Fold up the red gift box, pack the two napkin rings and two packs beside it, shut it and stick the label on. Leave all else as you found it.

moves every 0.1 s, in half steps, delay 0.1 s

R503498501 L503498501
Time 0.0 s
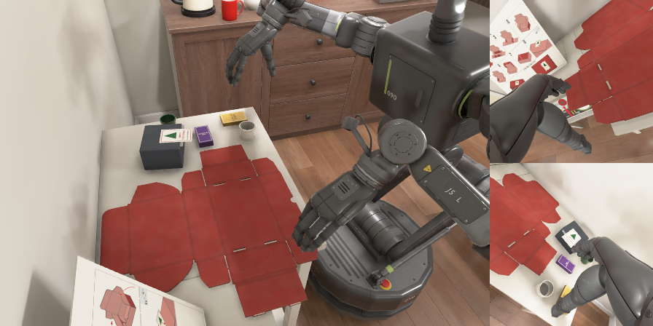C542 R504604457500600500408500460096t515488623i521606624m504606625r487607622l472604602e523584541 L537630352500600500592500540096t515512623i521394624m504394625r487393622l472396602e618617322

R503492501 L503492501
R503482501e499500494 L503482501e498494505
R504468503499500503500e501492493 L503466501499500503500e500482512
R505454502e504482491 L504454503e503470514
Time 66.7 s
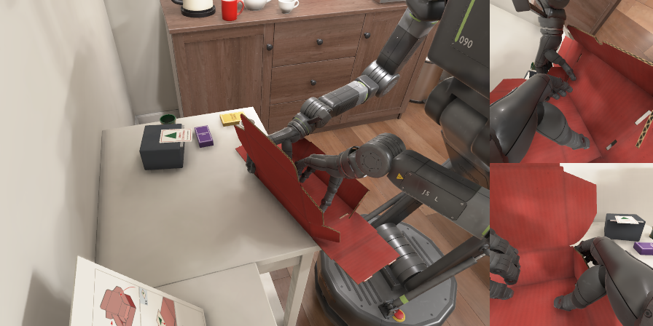C542 R515652414480570431405470497081t514500625i521595626m504595625r487595622l472596606e608628498 L538646387465593486536499407089t515505624i521402626m504402625r487401622l472401605e614595315

R490498499504496479500t486503498e455486518 L468552484
R493498499503496485500t490501498i500501500e463486516 L471530484
Rt496499499 L478512489
Rt499498500 L490500494
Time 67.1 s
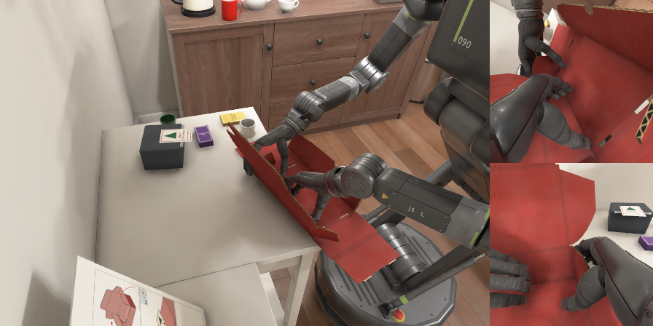C542 R513652413491573432402483495077t503503623i521595625m504595625r487595622l472596606e600626500 L532655384465593486536499407089t515505624i521402626m504402625r487401622l472401605e613597318

Rt501497500 L498498497
Rt503496500
Rt505496500
Rt507497501 L500498500
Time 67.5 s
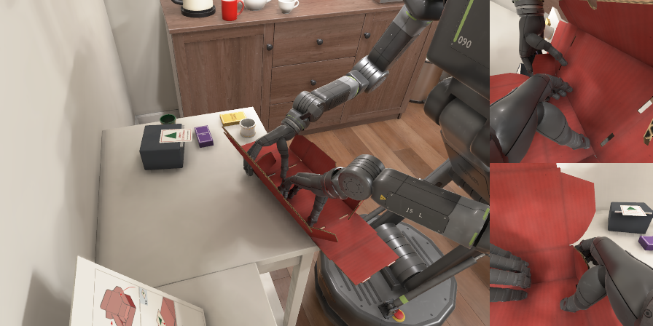C542 R514652413491573433402483495081t506499623i521595625m504595625r487595622l472596606e600626501 L531655384465593486536499407088t515505624i521402626m504402625r487401622l472401605e612597318

Rt508499501
Rt506500501
R501496502 L503498501
R501494502 L505496502
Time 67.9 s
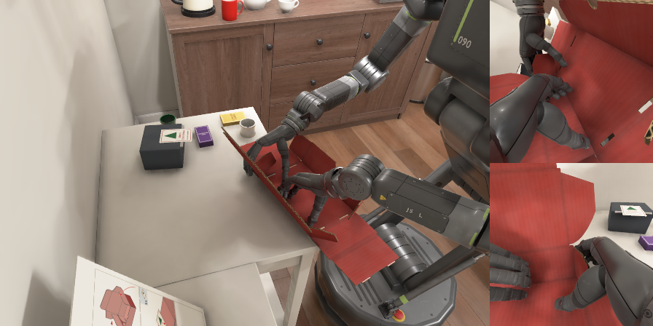C542 R514652413490573433402482495082t514498625i521595625m504595625r487595622l472596606e600626501 L531655384465593486536499407088t515505624i521402626m504402625r487401622l472401605e612597317

Rt501500500
hold
hold
R497498504498498497500t500499500i500501500m500501500r500502500l500501500 L491500500500508500500
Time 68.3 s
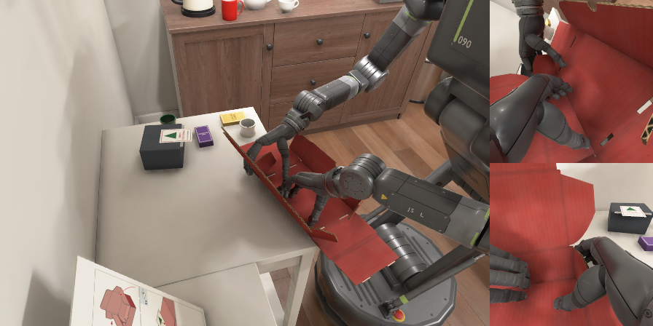C542 R514652413490573433402482495082t515498625i521595625m504595625r487595622l472596606e600625501 L532654384465593486536499407088t515505624i521402626m504402625r487401622l472401605e613597317

R496500509499496494500t500497500i500503500m500503500r500503500l500503499 L481500499500512500500
R493500513498494492500l500502499 L476498498500516500500
R494502510497494490500t500498500i500502500m500503500r500502500 L476498498500516500500
R492500511497494490500t500498500r500502500l500501499 L477498497500516500500
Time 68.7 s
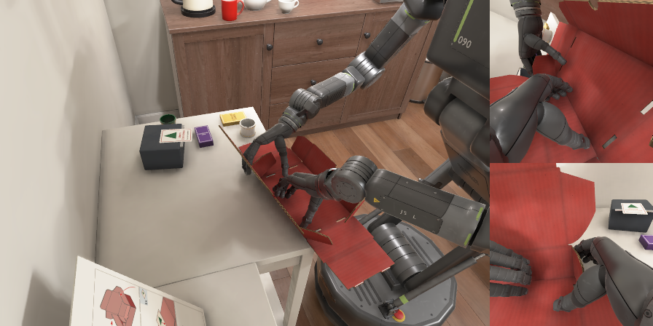C542 R513652415495573431401486492088t515495625i521598625m504598625r487598622l472598605e597624504 L528655384464593489528499404089t515505624i521402626m504402625r487401622l472401605e610595318

R492500511497494490500t500498500i500502501m500503500r500503500l500502499 L477498497500514500500
R494500510496494493500m500502500 L477498497500514500500
R494500510496494493500i500501500 L477498497501514502500
R498500508 L477498497501514502500
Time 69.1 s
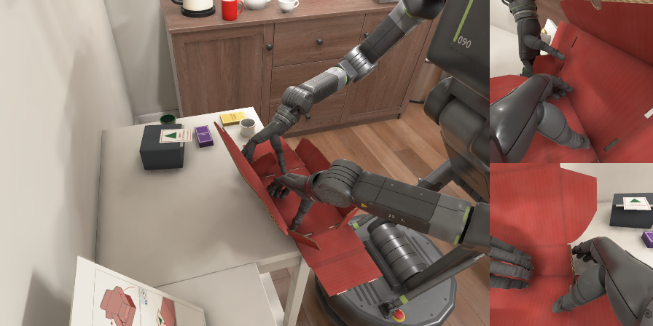C542 R512653417503571430401492489093t515493624i521601626m504601625r487601622l472600604e592620508 L523655383463593492518499402089t515505624i521402626m504402625r487401622l472401605e606593320

L480498497500512500500
R503498501 L487496498500508500500
L497496499
L516496500501490493500
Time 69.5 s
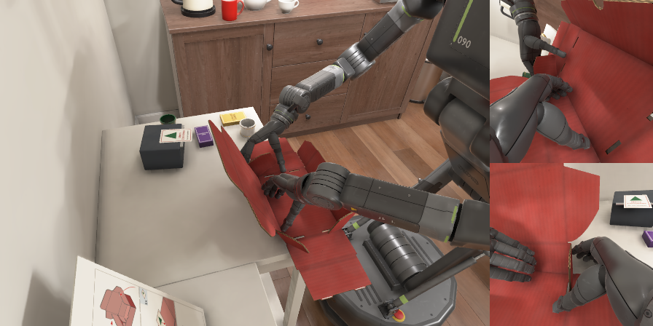C542 R511653418504570429401493487093t515493624i521601625m504601625r487601622l472600604e590619510 L520654383462593496511500401089t515505624i521402626m504402625r487401622l472401605e603593322

L533494502503478485500e510490481
L543496503505474484500
L541502504504478486500
L531512503501486490500
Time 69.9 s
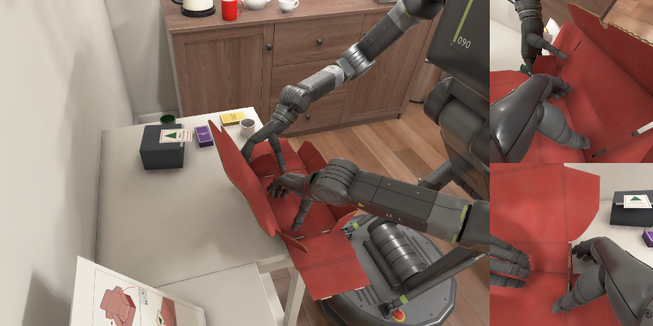C542 R511652418504571429401493487093t515493624i521601625m504601625r487601622l472600604e590619510 L527654383472596493526500403089t515505624i521402626m504402625r487401622l472401605e605592319

L518516504
L507518501
L504522500
L504522500
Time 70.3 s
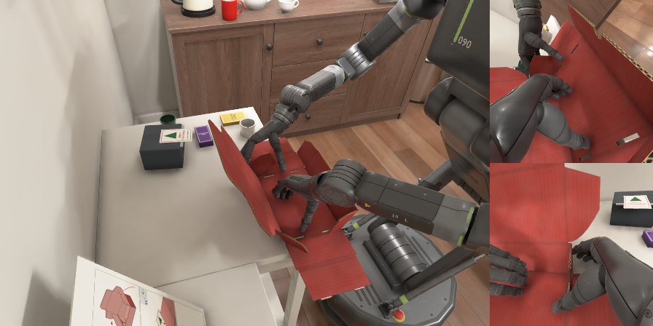C542 R511652418504571429401493487093t515493624i521601625m504601625r487601622l472600604e590619510 L529656384474596493528501404088t515505624i520402626m504402625r487401622l472401605e606593319

Li502499500
Lt501499500
hold
Li503498499
hold
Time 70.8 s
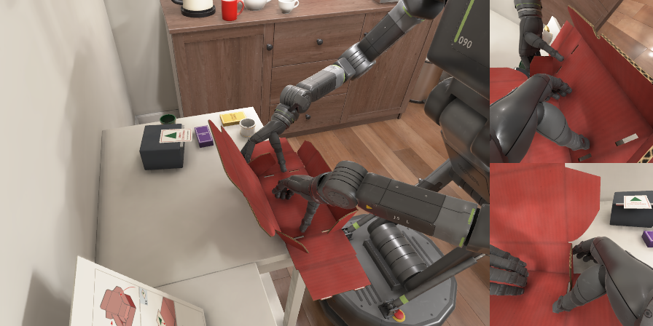C542 R512652418504571429401493487093t515493624i521601625m504601625r487601622l472600604e590619510 L529656384474596494528502404089t514506624i519403626m504402625r487401622l472401605e607593319

Lt502498501i504498500
R497500499 Li504498500
R496502500
Li504497500
R498500501 Li504497500
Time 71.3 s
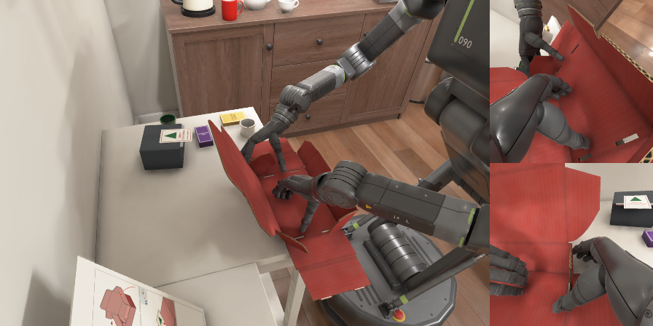C542 R511652418504571429401493487093t515493624i521601625m504601625r487601622l472600604e590619509 L529656384474596494529502404088t515505624i520402625m504402625r487401622l472401605e607593319

Li505497500
Lt502498500
R501500497t500499500i500501500m500501500r500501499l500501500
R503500489
R507500484502504503500t501502501i500498501m500499500r500499500l500499501
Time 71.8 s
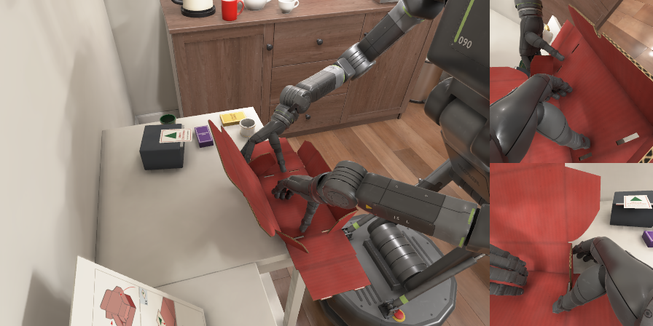C542 R512652417504571429401493487094t514492624i521602625m504601625r487601622l472601604e590619509 L529656384473596494529502404088t515505624i521402626m504402625r487401622l472401605e607593319

R509498488500508509500t501511502i500493501m500497500r500498500
R512500493501512513500t500504500i500499500m500496500r500496500l500497501 Lt501498501
R512500493502512515500i500502499m500497500l500498501 Li504497499
R512500493503514514500m500495500r500495500l500500501
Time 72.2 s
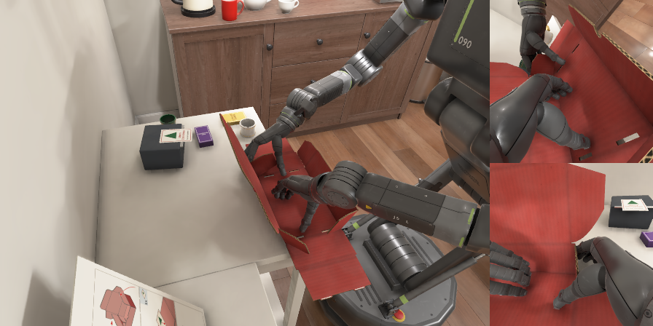C542 R513653415494571430401486494087t515498626i520601625m504598625r487598621l472598606e598624504 L529656384473596494529502404088t515505624i521402626m504402625r487401622l472401605e607593319

R510498494502514512500i501501500l500498501
R509500495504514511500t500500499m500496500r500496500 Lt501497500
R507502496503512514500t500503500l500497501
R506506494504510519500t500505501i501494502r500498500 Li504497500
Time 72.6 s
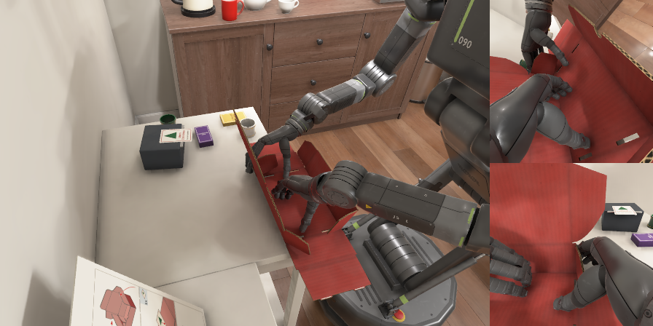C542 R514653415481572433403478503085t515498625i520604625m504593625r487593621l473593608e608629496 L529656384474596494529502404088t515505624i521402625m504402625r487401622l472401605e607593319

R504508495502504524500t500514502i501488503m500497500l499500500
R503510496503500521500t500516501i501488503m500496500 Lt500497501
Rt498517500i501489502m500496500
Rm500498500
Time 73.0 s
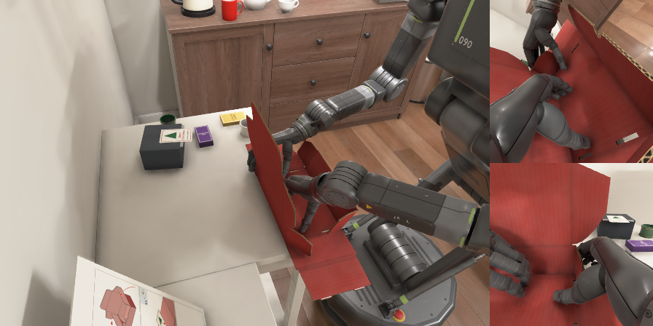C542 R514653415471569434406466505064t519514626i519596627m504589625r487592621l473591609e614630493 L529656384473596494529502404088t515505624i521402626m504402625r487401622l472401605e607593319

Rt497504499i501491500m500496500r500496500l500499500
Rt498500499i501491499m500494500r500492500l500495501
Rt498497499i502494499r500491500l500494500
Rt498494499i501498499
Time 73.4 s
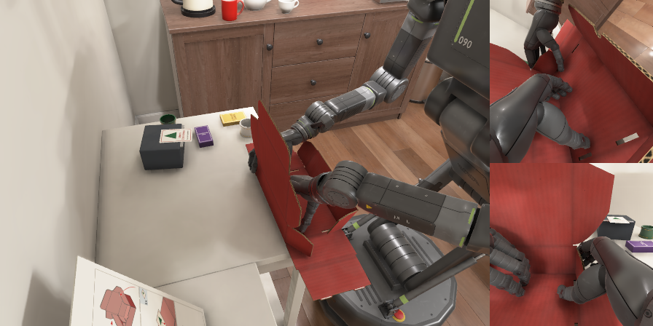C542 R514654415471569434406465505053t517519625i519588626m504584625r487586621l473585610e614630492 L529656384473596494529502404088t515505625i521402626m504402625r487401622l472401605e607593319

Rt498492500i501500500
R503504496t498491500i501501500m500501500 L504518500
Rt498491500 L509506495
Rt498490500 L513488490496504497500i504497499
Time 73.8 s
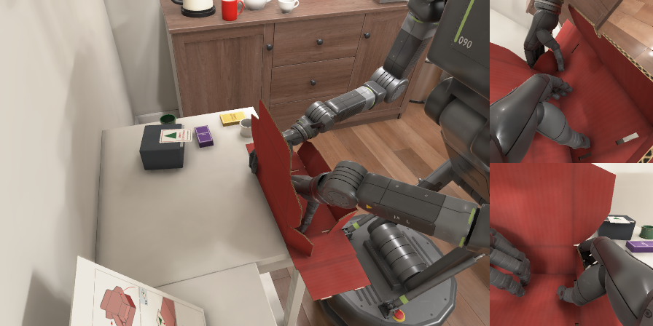C542 R514654415471569434406465505055t517517624i520589626m504583625r488583621l473584609e614630492 L529656383474596494529502404088t515504625i521400625m504402625r487401622l472401605e607593319

Ri501501500 L517462486t501499500
Rt497498500i500496500m500496500r500495500l500496500 L519436485497504499500t500501500i500501500
Rt497498500 L526414485499502498500t500502500i497502501
L529406486502498499500i497503501r500502500l500501500
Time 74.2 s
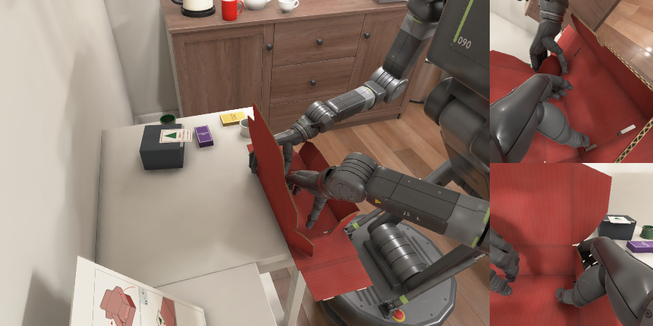C542 R514654414471569434406466505056t518514624i521588626m504581625r488579621l473581609e614630493 L533645380475596493527500404088t515504625i524399625m504402625r487401622l472401605e609588313

L526426481507488496500t500495501i497505501m500502500
L518454474510478494500t500500499i499502500
Rt497497500 L512480468513468490500t500498499i499503500m500503500r500503500l500501501e532486475
L508492466515464489500t500499500i500501500m500501500r500504500l500503502
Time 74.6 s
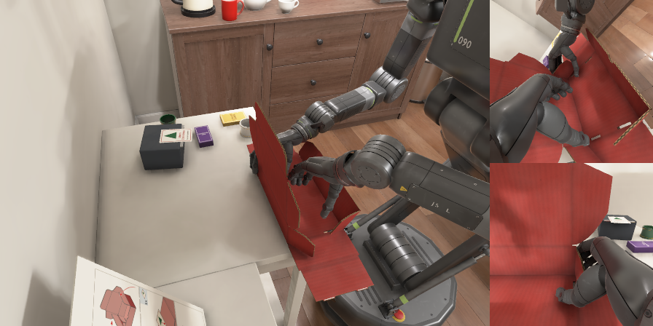C542 R515653414471570434406466505055t518514624i521587625m504580625r488578621l473580609e614630493 L537635376479598496539504408083t515502625i521403626m504404625r488403622l472402606e615584307

L507498464517462490500t500485501i500509501m500506500
L509500463517462490500t500496500i500503500m500505500r500503500l500499500
L507498464517462490500i500502499r500503500l500502501
L508498466517462490500t500502499i500501499m500503500r500504500l500504502
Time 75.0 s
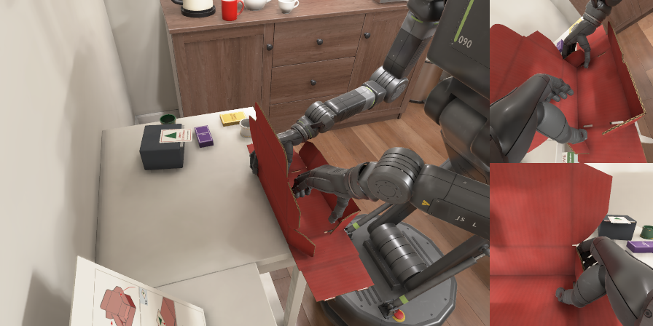C542 R515653414471570434406466505055t518513624i521587626m504580625r488578621l473580609e614630492 L539635369486599503562511422072t515496625i521409626m504409625r488408622l473405607e622583303

L507498464517462490500i500503500
L507498464515462489500t500493500m500503500r500504500l500504501
L507498464515464489500t500499500i500502500r500502500l500503501
L507498464516464491500t500495500i500503500m500502500r500504500l500504500
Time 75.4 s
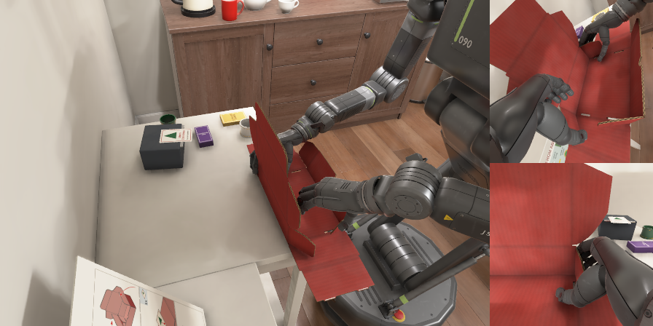C542 R515653414471570434406466505055t518513624i521587626m504580625r488578621l473580609e614630492 L541634363490599510579514440066t515493625i521411626m504412625r488412622l473410609e628583301

L507498464517462490500t501484499i500509500m500505500
L507498464517462490500t500497500i500503500r500504500l500503500
L507498464517462490500t500498500i500502500m500502500r500503500
L508498466516462491500t500494499i500505499m500504499r500504500l500503500
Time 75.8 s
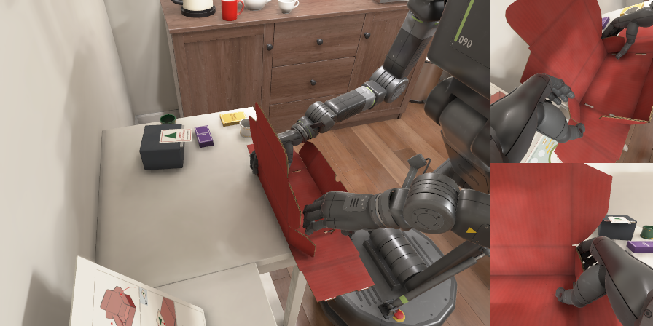C542 R515653414471570434406466505055t518513624i521587626m504580625r488578621l473580609e614630492 L543634355493598520592514464053t516485624i521417626m504416625r488416622l473414609e634582299

L504498466514462492500t500501500i500502500m500502500r500502500
L500502468515462494500t500497500i500502500m500502500r500503500l500503500
L486504471513462499500t499504500i500501500m500502500
L474506478510460506500t500501500i500503500r500502500l500502500
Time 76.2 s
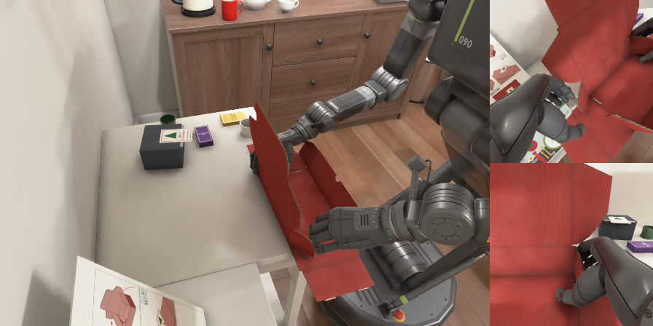C542 R515653414471570434406466505055t518513624i521587626m504580625r488578621l473580609e614630492 L543634349491596528599512490048t515483624i521420625m504419625r488419622l473418609e640582297

L466506480509460509500t500498500i500501500m500501500r500502500
L466508485509462509500t500490499i500504500m500501500r500504500l500503500
L469508494505476502500t500498500i500503500m500504500e485526515
L474512510503490496500t500493499i500505500m500503500r500505500l500504500e473516513
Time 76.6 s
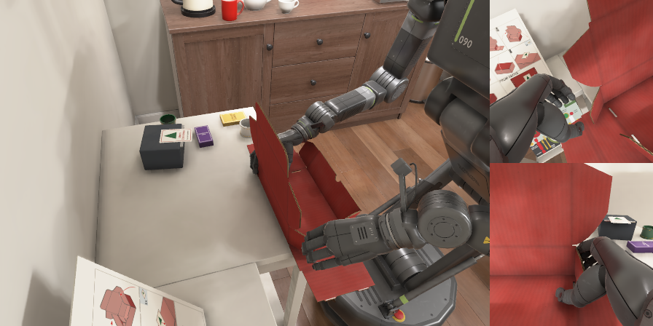C542 R515653414471570434406466505055t518513624i521587626m504580625r488578621l473580609e614630492 L537636345479593531597516517041t515478624i521424625m504421625r488423622l473421609e642588300

L476512518501500493500t500501500i500502500m500501500r500502500l500502500
L481516520500502491500t500501500m500501500r500502500l500503500
L486526517501502493500t500495500i500504500m500502500r500501500
L494542510t500501500i500501500
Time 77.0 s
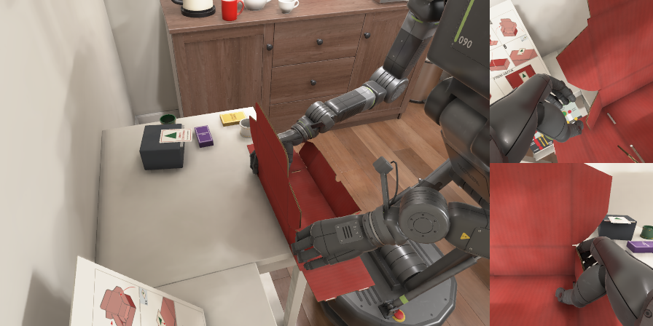C542 R515654414471570434406466505055t518513624i521586626m504580625r488578621l473580609e614630492 L532639348484594531598511518036t515477624i521427625m504424625r488426622l473425609e635591303

L499556507t500499500i500502500m500501500
L503558505t500503500i500499500m500502500
L502538503
hold
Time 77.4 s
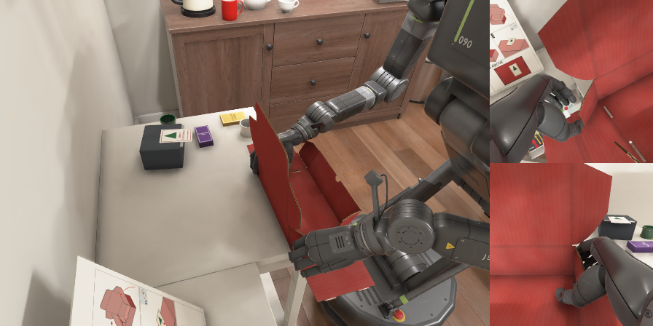C542 R515654414471570434406466505055t518513624i521586626m504580625r488578621l473580609e614630492 L533649349484594532598510518035t515477624i521428625m504426625r488427622l473425609e635595305

L498500501
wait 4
L497498502
hold
hold
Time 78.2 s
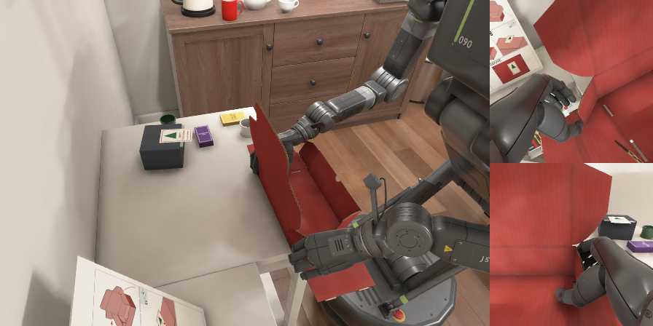C542 R515654414471570434406466505055t518513624i521586626m504580625r488578621l473580609e614630492 L532650349484594532598510518036t515478624i521428625m504427625r488427622l473425609e635596306

hold
L509500511501500497500t500499500i500502500m500502500r500503500l500503500
L518502520500500496500t500497500m500501500r500506500l500505500
L524504526501500493500t501485497i500508498m500503499
L522504527t500497500i500504500m500504500l500504500
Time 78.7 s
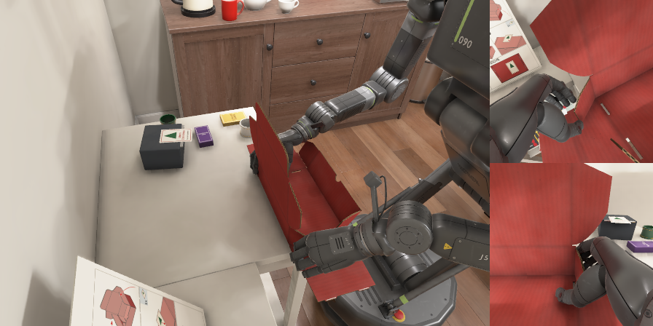C542 R515654414471570434406466505055t518513624i521586626m504580625r488578621l473580609e614630492 L534650351486594532598509518034t515477624i521429625m504428625r488430622l472428609e635596306

L518502529t500499501i500503501r500503500l500504500
L513500532501500497500t499502502i500502501m500503501r500505500l500505500
L507498537500500500500t500499501i500498500m500504501
L504500544499496507500t500498500m500504500r500501500l500501500
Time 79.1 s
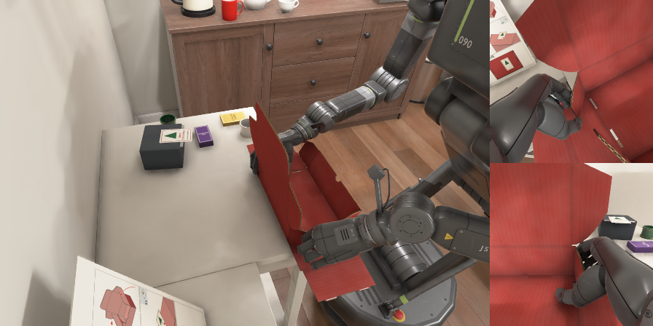C542 R515654414471570434406466505055t518513624i521586626m504580625r488578621l473580609e614630492 L538651357488594532598506518024t515472624i521434626m504433625r488436622l472434609e636599308

L500502553496492518500t501492498i500506499m500502499
L495502560494488526500t501488497i500510499m500501499
L487502562492488530500t500493498i500507499l500499500e516566562
L477504557492486530500t499504501i500497500m500498500r500497500l500497500e511564569
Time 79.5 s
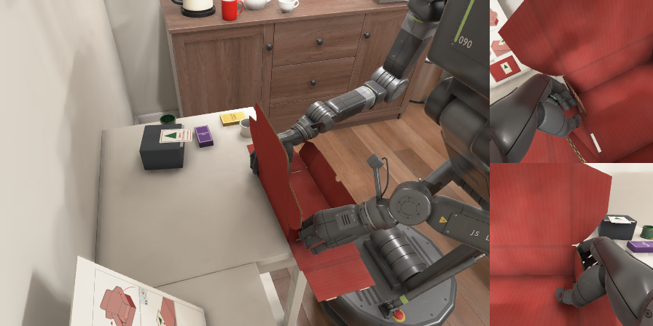C542 R515654414471570434406466505055t518513624i521586626m504580625r488578621l473580609e614630493 L537651367474592529595519524009t516463622i520441625m504436625r488436622l472434609e639609317

L466504546492486530500t499511502i501492501m500497501r500496500l500496500
L461506538492488527500t499510502i501492501
L471506523494492517500t500506501i501494501
L483502514496496509500i500498500
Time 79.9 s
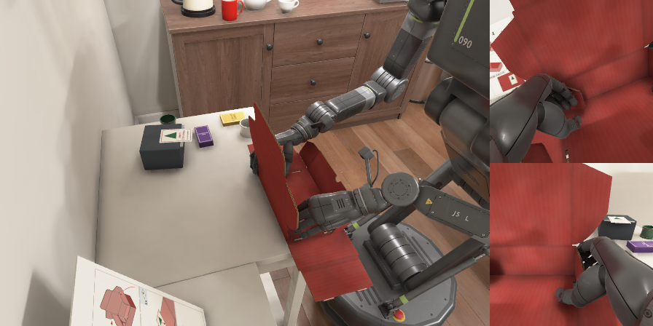C542 R515654414471570434406466505056t519513624i520587625m504580625r488578621l473580609e614630492 L530652375455587521588538530023t515472624i521433625m504434625r488432622l472431609e640619330

Lm500498500
hold
hold
L499500498
hold
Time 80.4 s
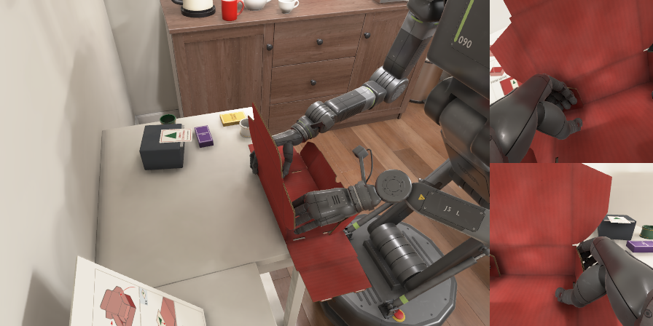C542 R515654414471569434406466505056t519513624i520587625m504580625r488578621l473580609e614630492 L529652376453586519586540530025t515473624i521432625m504433625r488432622l472430609e640620332

L501494497t500501500m500497501l500499500
L512468489503506494500
L525438479507510484500t500502500i500499500m500496501r500498500l500498500
L531428474512516477500
L533438473515520473500t500503500i500497500m500496500r500497500l500498500
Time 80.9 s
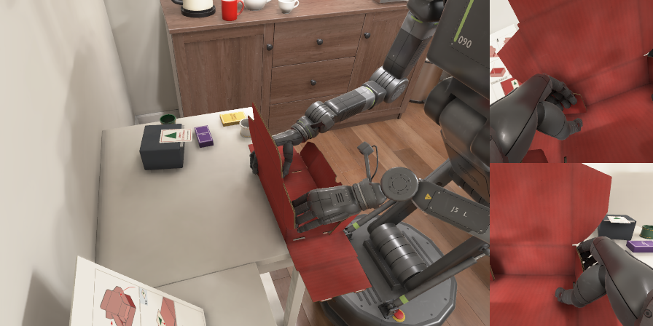C542 R515654414471569434406466505056t519513624i520587625m504580625r488578621l473580609e614630492 L533645373459588524590534528029t515475624i521432625m504430626r488431622l472429609e639613322

L538450465515518473500m500499499l500498500
L546460456514514476500t500502500i500497500r500498500l500498500e515418421
L561476441510508481500t500502500i500498500m500499500r500498500l500497500e540418425
L567488435507504484500m500499500l500498500
